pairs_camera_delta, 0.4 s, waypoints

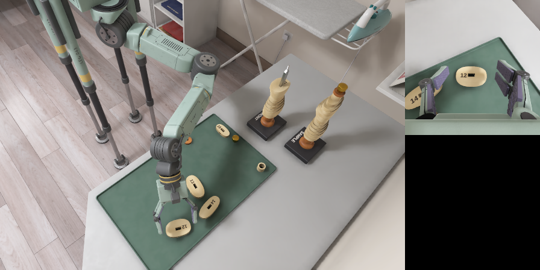R -78 274 861, 11 95 28, -97 17 -20, 96. Base. Camera 937, 4 -56 -83

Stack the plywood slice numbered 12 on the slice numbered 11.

position x=+0 y=+21 z=+33 rotation rx=+0.2 ry=+0.2 rz=-0.2 | base forward=+0 left=+0 turn_left=+0.0
